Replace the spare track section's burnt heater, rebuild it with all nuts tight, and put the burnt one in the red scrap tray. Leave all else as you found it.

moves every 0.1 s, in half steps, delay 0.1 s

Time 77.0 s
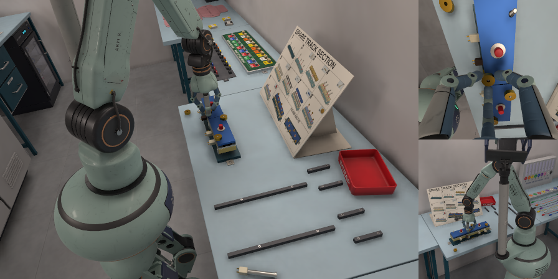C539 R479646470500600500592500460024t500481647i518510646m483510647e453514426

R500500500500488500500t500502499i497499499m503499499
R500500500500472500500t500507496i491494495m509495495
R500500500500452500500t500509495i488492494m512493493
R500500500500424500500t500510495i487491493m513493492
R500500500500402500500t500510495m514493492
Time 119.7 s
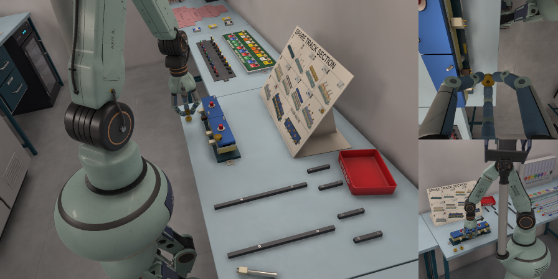C539 R457648472500600499409500542019t500483646i514509646m484509646e444513429

R491524515500530500500
R512524519501526502500
R522536517501530502500
R523548514500532500500
R517546508500526500500
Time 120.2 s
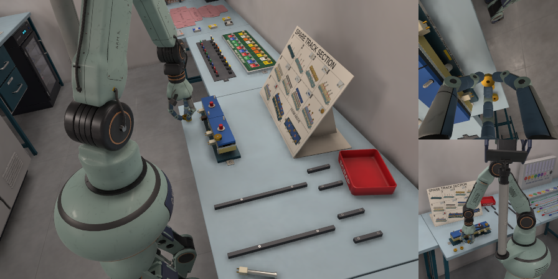C539 R458657476499600499425500567019t500483646i514508646m484509646e449519439

R508536503502516499500
R502526499502508499500
R499520498
R500510500
hold
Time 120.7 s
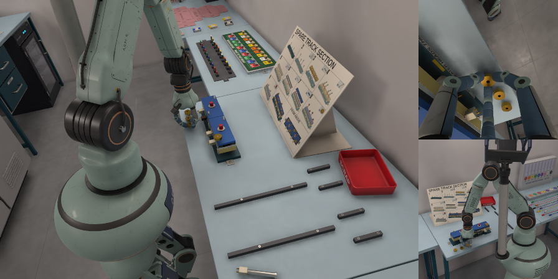C539 R459665477499600500433500574019t500483646i514508646m484509646e451523444

hold
Rt500512495i485492492m515490492
Rt500504499i495497498m505496498
Rt500499500i501500500m499501500
Rt500497500i503502500m498502500
Rt500496499i504502499m496503499
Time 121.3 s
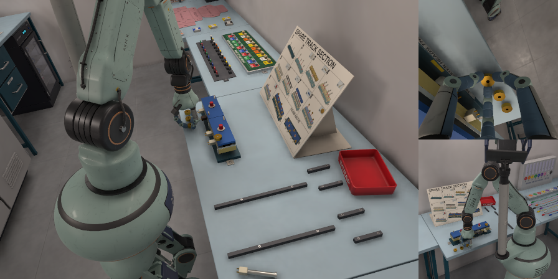C539 R460665477499600500433500574022t500481647i516509646m482510647e451523443

Ri503502500
Rt500497500i503502500m498501500
hold
hold
Rt500499500
R500498500i501500501
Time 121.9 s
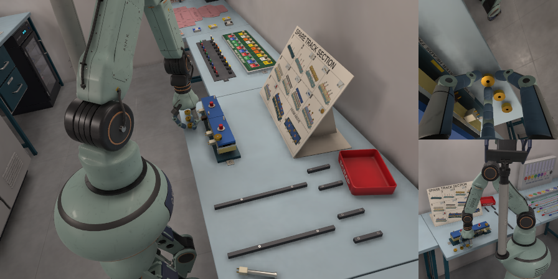C539 R460665477499600500433500574031t500477647i520512646m479512647e451523443

R500482500500504500500
R497464497500512500500
R490462487500530500500
R483466477500552500500
R481470467500572500500
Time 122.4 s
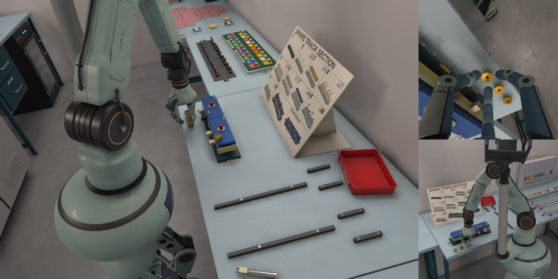C539 R457657474499600500452499588032t500476646i521512647m479512647e448518436

R483472460498588501500
R490474456498598501500
R499476457500600500500
R511480460500602500500
R523484468498600501500
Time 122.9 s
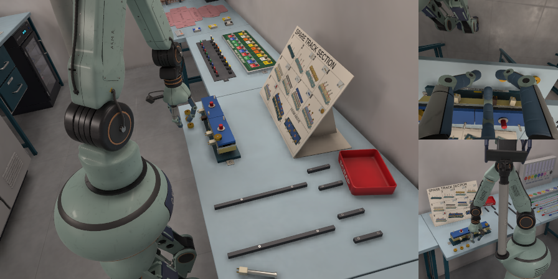C539 R456650463500600501539499592032t500476646i521512647m479512647e445511424

R532486473498602501500
R533486475500600500500
R531486476500600500500
R529484477500602500500
R527482476497600499500
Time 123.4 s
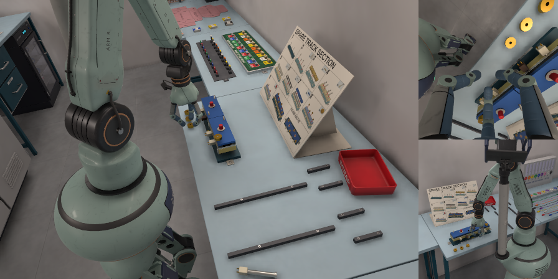C539 R465646456500600502598500519032t500476646i521512647m479512647e445509417

R521480474497598499500
R519476472499602498500
R514476468500602500500
R514476468500600500500
R514478468500600500500
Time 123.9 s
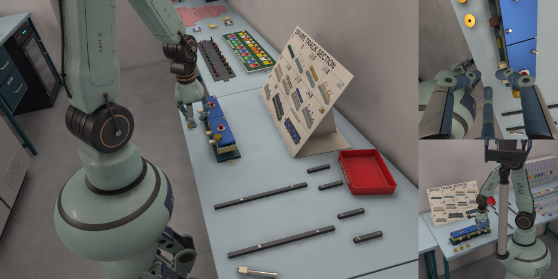C539 R470640448500600501572500430032t500476646i521512647m479512647e442506408

R518484466498600501500
R526488465498602501500
R534494468499600498500
R540500468499600498500
R546506470498596501500
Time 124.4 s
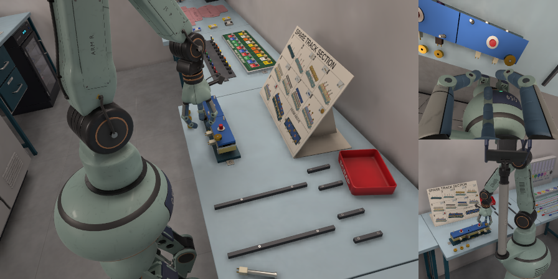C539 R478637439501600500483501401032t500476646i521512647m479512647e441505403

R545510472498584501500
R538510477497566499500
R530508483499546498500
R518506490499524498500
hold
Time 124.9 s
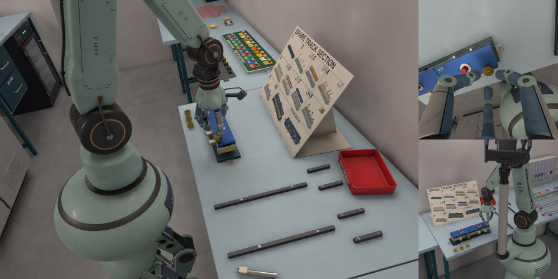C539 R487640433500600500434500425032t500476646i521512647m479512647e447506404

R501500502
hold
hold
hold
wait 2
R500520500
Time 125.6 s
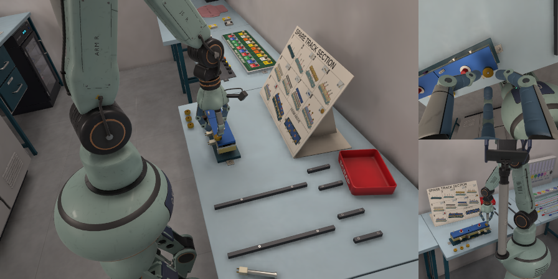C539 R487640433500600499434500425032t500476646i521512647m479512647e447506405

R500538500502498499500
R500538500
R499530498
R497516499
hold
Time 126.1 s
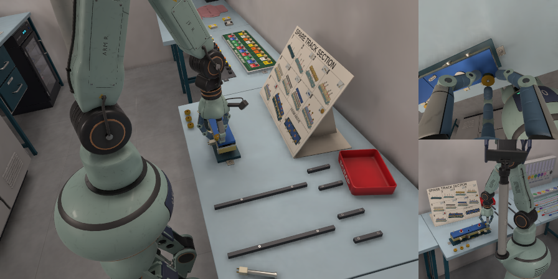C539 R487648433501600500435500424032t500476646i521512647m479512647e453509409

R500500500
hold
Rt500505500i495497500m504498500
R500500500500498500500
Rt500505500i495497500m505498500
R500500500500496500500t500500501i495497500m505497500
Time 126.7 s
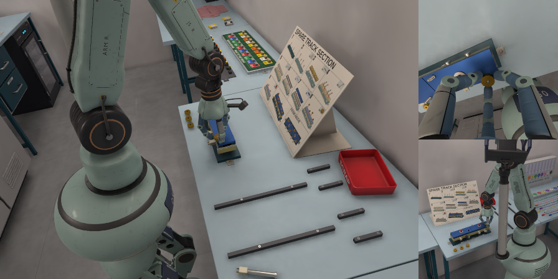C539 R487648433501600500436501423024t500480647i517510647m483510647e454509409

R500500500500494500500t500499500i499499499
R500500500500486500500t500504498i495497497m504498498
R500500500500474500500t500511495i488493493m510494494
R501500502500458500500t500514494i484491491m514492491
R500500500500440500500i485491492m514493492
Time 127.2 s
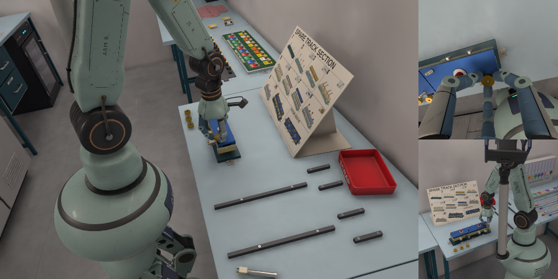C539 R487648433501600500453500412020t500482646i515509646m484508646e454509409

R500500500500416500500
R500498500500400500500t500511495
R500498500500390500500t500512495i485490492m516492492
R500500500500388500500t500514493i483489490m518491490
R499498498500388500500t500515493i482488489m519490489
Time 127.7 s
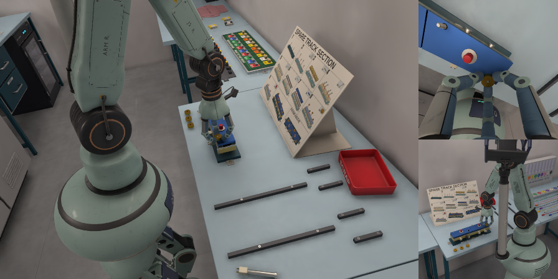C539 R487648433501600500543500410019t500482646i515508646m484509646e454509409

R499498498500390500500t500516492i481488488m520489488
R499500498500390500500i480489488
R500498500500388500500
R500498500500388500500
R499498498500388500500
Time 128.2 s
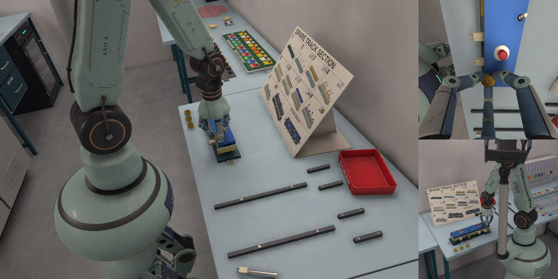C539 R487648434500600501600500492019t500482646i515508646m485509646e454509409

R499498498498388501500
R499498498498388501500
R499498498500386500500
R499498498500388500500
R502498499500390500500
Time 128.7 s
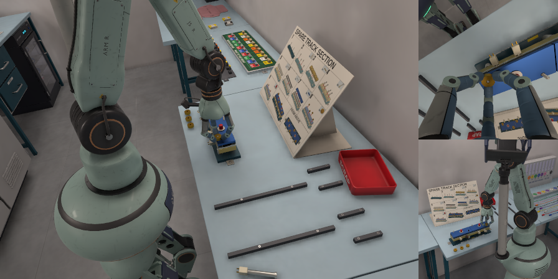C539 R487648433500600500556500583019t500482646i515508646m485509646e454509409

R502498499500388500500
R502498499500390500500
R502498499500388500500
R500498500500390500500
R500498500500388500500
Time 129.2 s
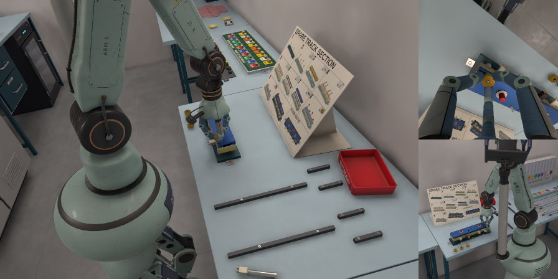C539 R487648433500600500455500589019t500482646i515508646m485509646e454509409

R502498499500388500500
R500498500500388500500
R500498500500388500500
R500498500500392500500i480490488m519488488
R500498500500390500500
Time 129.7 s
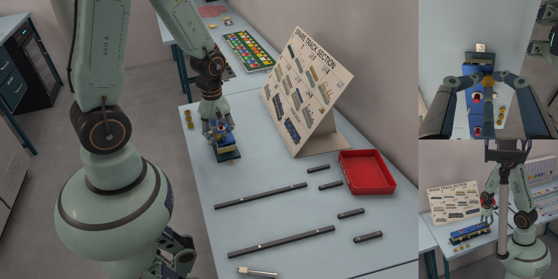C539 R487648433500600499400500504019t500482646i515508646m485509646e454509409

R500498500502396499500
R500498500502436499500
R500498500500478500500
Rt500513494i483492491m517490490
Rt500511495i486493493m514492492
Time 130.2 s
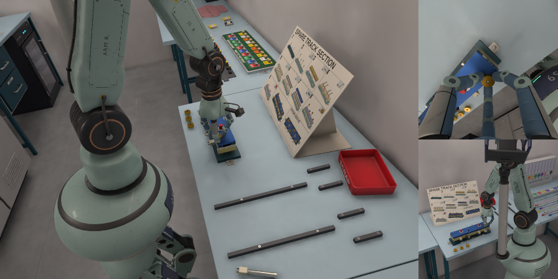C539 R487648433500600500410500456019t500482646i515509646m484509646e454509409

hold
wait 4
R498498501500514500500t500505498i493496497m508495497
R498498501500532500500t500501500i499500500m501500500
R500498500500566500500t500498500i501501500m498501500
R500498500500598500500t500496500i503503500m496502500
